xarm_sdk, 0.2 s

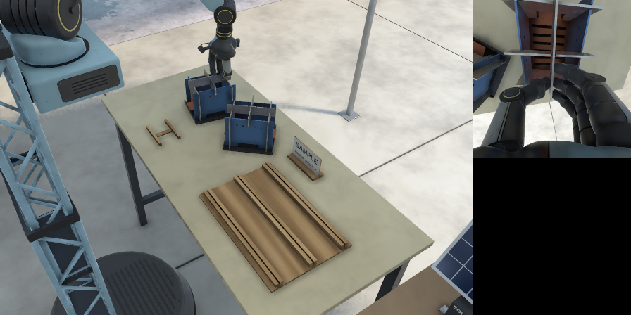R 700 277 1008, 0 11 -99, 22 97 10, 0, tips 0 -12 175, 30 8 177, 0 8 178, -30 8 177. Camera -106 -1020 1940, 41 61 -67, 83 -56 0
arm.set_servo_cartesian([700.2, 277.1, 1008.1, 174.0, -1.3, 167.4])
arm.set_gripper_position(0)
arm.move_thumb(0.0, -12.0, 174.5)
arm.move_index(30.3, 8.3, 177.0)
arm.move_middle(0.0, 8.0, 177.6)
arm.move_ring(-30.3, 8.2, 177.1)

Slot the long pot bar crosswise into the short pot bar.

arm.set_servo_cartesian([699.7, 277.6, 1002.3, 174.0, -1.4, 167.4])
arm.move_thumb(0.0, 10.7, 162.3)
arm.move_index(30.3, -2.4, 172.2)
arm.move_middle(0.0, -5.0, 171.6)
arm.move_ring(-30.3, -2.3, 172.6)
